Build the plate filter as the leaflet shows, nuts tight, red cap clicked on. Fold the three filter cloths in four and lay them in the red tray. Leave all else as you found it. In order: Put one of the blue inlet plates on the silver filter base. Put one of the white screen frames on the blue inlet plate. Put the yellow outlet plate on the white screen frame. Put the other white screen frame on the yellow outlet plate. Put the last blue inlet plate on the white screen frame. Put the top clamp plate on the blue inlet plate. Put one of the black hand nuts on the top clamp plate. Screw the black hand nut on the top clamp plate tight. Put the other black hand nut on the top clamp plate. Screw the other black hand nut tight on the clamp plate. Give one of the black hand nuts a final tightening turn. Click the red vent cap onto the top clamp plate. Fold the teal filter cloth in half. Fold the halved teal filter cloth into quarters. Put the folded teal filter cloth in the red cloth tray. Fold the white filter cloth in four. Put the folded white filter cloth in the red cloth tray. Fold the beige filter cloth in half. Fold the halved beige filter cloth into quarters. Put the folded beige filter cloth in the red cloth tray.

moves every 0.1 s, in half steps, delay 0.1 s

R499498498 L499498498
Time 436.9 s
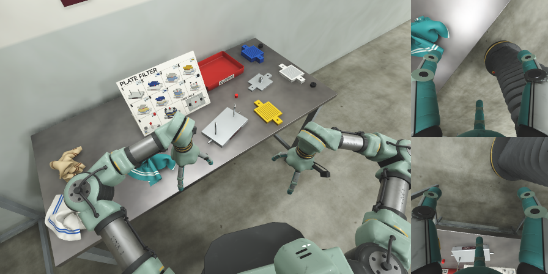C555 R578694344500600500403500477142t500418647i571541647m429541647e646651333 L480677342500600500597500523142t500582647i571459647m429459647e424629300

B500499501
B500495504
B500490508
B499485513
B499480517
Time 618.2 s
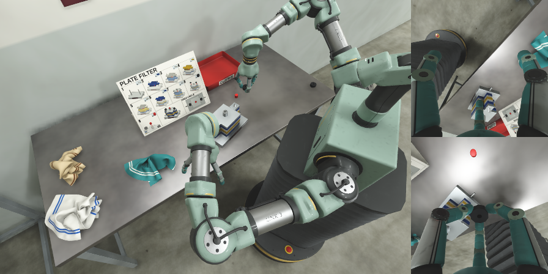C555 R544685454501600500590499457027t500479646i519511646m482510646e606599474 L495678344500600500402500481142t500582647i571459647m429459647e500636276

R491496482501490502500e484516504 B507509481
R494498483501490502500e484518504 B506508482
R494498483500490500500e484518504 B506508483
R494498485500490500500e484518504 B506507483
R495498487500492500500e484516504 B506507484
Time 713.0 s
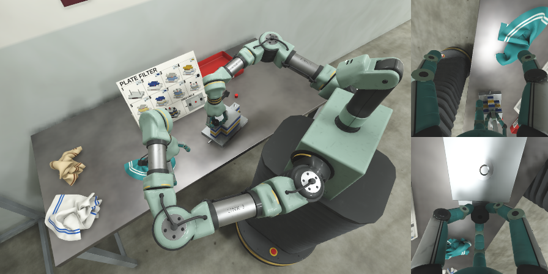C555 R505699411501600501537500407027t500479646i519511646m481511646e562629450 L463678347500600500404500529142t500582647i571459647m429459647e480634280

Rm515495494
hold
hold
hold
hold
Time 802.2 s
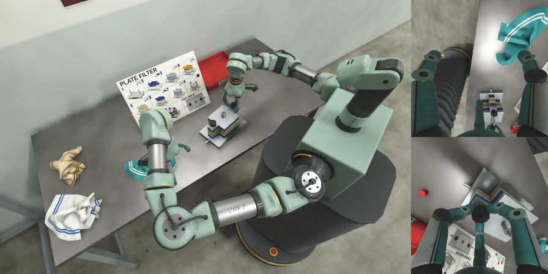C555 R529697437500600499436499424026t500481646i519512645m482511646e584664472 L463678347500600500404500529142t500582647i571459647m429459647e480634280

Rt502513494
Rt502513494
Rt502513494
Rt502512495
Rt502512495
Rt502513495
Rt502513494
Rt502513494
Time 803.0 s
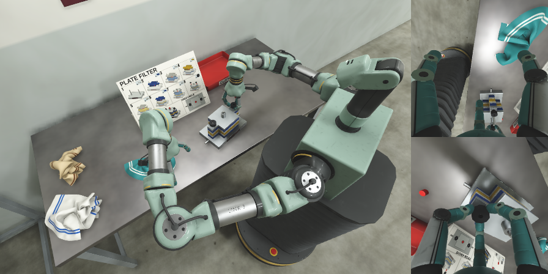C555 R529697437500600499436499424026t500481646i520512645m482511646e584664472 L463678347500600500404500529142t500582647i571459647m429459647e480634280

Rt502513494
Rt502512495i478490489
Rt502512495
Rt502512495
Rt502513494
Rt502513494i478490488
Rt502513494
Rt502513494
Rt502513494
Rt502513494
Rt502513494
Rt502513495i478490489
Rt502513495
Rt502513494
Rt502513494
Rt502513494i478490488
Rt502513494
Rt502512494
Rt502513494i478490489
Rt502513494
Rt502513494
Rt502513494
Rt502512494
R502498499500500500500t502513494
Rt502513494
Rt502513494i478490488
Rt502513494
Rt501508496i485493493m512495495
Rt500502499i496498499m503499499
Rt500499500i501500500m499500500
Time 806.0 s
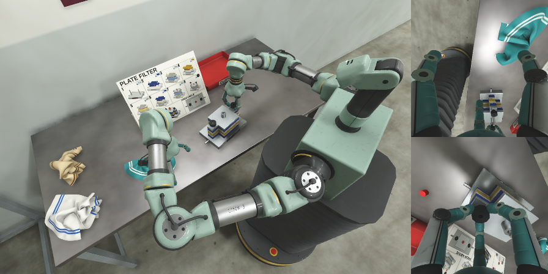C555 R529697437500600499436500424030t500479646i521512646m481511646e584664472 L463678347500600500404500529142t500582647i571459647m429459647e480634280

Rt500498500i502501500m498501500
Rt500497500i503502500m497502500
Rt500494500i504503500m496503500
R504498500t500494500i504503500
Ri502501501m497502501
hold
R504498499m498500501
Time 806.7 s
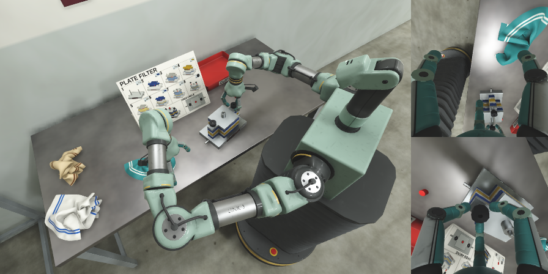C555 R529697437500600499436499423041t500472646i526515646m476514646e584664472 L463678347500600500404500529142t500582647i571459647m429459647e480634280

R503500497502486499500m499500500e496486500
R503500497503448501500e504454509
R501498497503408501500
R502496499500378500500
R504498499500364500500
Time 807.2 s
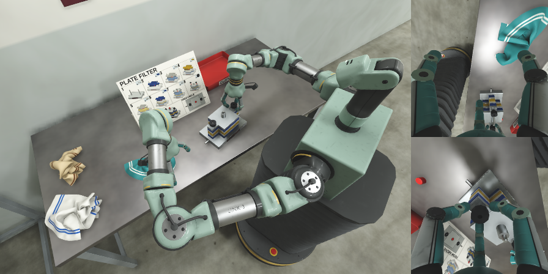C555 R529697436500600501468501405042t500472646i525514647m475514647e585657473 L463678347500600500404500529142t500582647i571459647m429459647e480634280

R504498500500360500500
R504498500500358500500
R503498501500358500500
R502496499500358500500
R502496499500358500500
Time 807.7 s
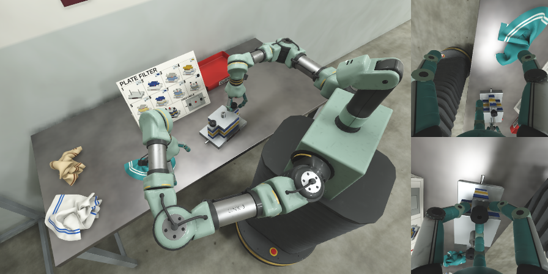C555 R529698436500600501559501419042t500472646i525514647m475514647e587648475 L463678347500600500404500529142t500582647i571459647m429459647e480634280

R504496500500358500500
R504498500499358498500
R504498500499358498500
R503498501500358500500
R503498501498358501500
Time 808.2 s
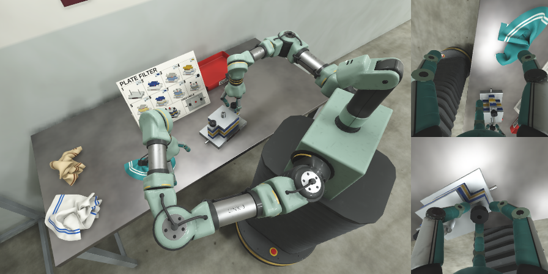C555 R529698436500600500600500501042t500472646i525514647m475514647e588641475 L463678347500600500404500529142t500582647i571459647m429459647e480634280

R503496501498358501500
R503498501500358500500e499478496
R503496501500358500500
R504498499500358500500
R504498499500358500500
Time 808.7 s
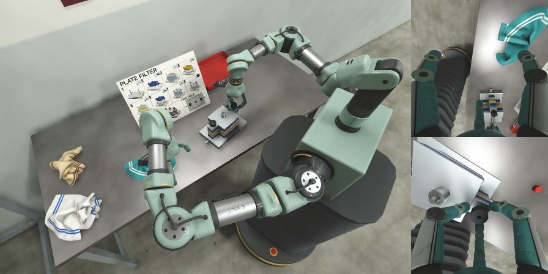C555 R529697436500600500557500582042t500472646i525514647m475514647e588635474 L463678347500600500404500529142t500582647i571459647m429459647e480634280

R504498499500356500500
R503498501500356500500
R503498501500356500500
R503496501500358500500
R504498499500370500500
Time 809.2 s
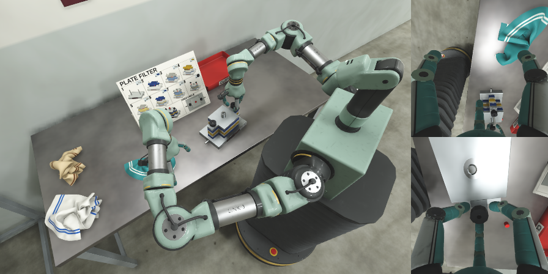C555 R529698436500600500465500594042t500472646i525514647m475514647e588630473 L463678347500600500404500529142t500582647i571459647m429459647e480634280

R504496499499408498500
hold
hold
hold
hold
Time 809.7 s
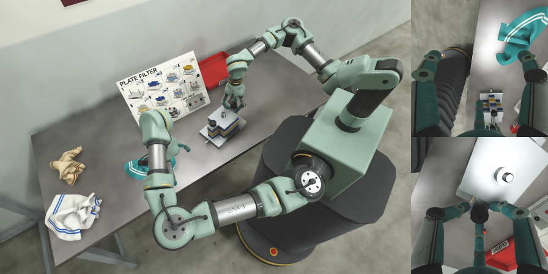C555 R529697436501600500431501572042t500472646i525514647m475514647e588628472 L463678347500600500404500529142t500582647i571459647m429459647e480634280

Ri498499500m501499500
Rt500504501i495498500m504498500
hold
Rt500504500i495497500m504498500
Rt500506500i495497500m504497500
Rt500506500m504497500
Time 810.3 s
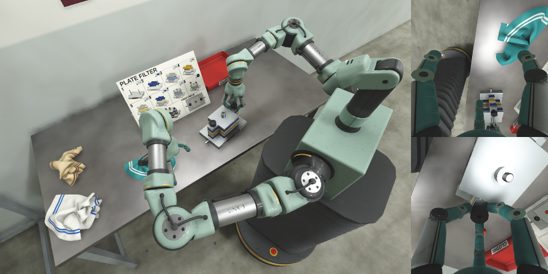C555 R529697436501600500431501572032t500475647i520512647m479512647e588628472 L463678347500600500404500529142t500582647i571459647m429459647e480634280

Rt500501500i499499500m504497500
Rt500505498i493496497m506497498
Rt500511495i486491493m513492493
Rt500515493i482489490m517491490
Rt500513494i485491492m514492492
Ri485491492
hold
Ri484491492m514492493
R503498501501516502500m515492492
R503498501501550502500t500513494i483490491
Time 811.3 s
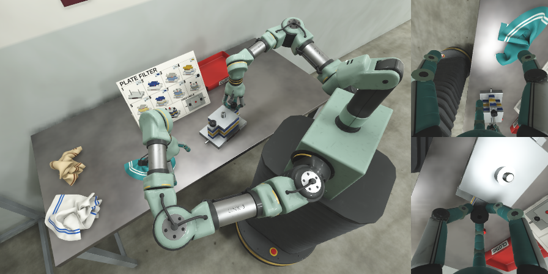C555 R529698436501600500431501573027t500478647i518511647m482510646e588628472 L463678347500600500404500529142t500582647i571459647m429459647e480634280

R503500501501586502500
R503500501500610500500t500514494m516491492
R503502501500618500500
R503502501502620499500i482490490m516491491
R503502501503622501500t500516493i480489489m518490490
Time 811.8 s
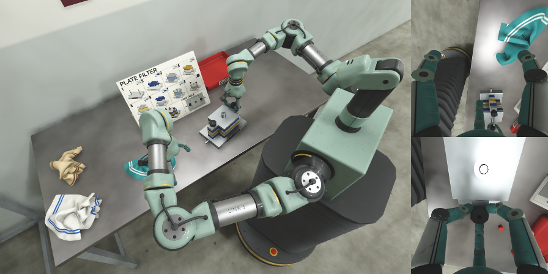C555 R529698436501600500475500597027t500478646i518510646m482510646e588630473 L463678347500600500404500529142t500582647i571459647m429459647e480634280

R502504499503622501500i479489488m519490489
R503502501503622501500m519490490
R503502501502622499500
R503500501502622499500
R503500501502622499500
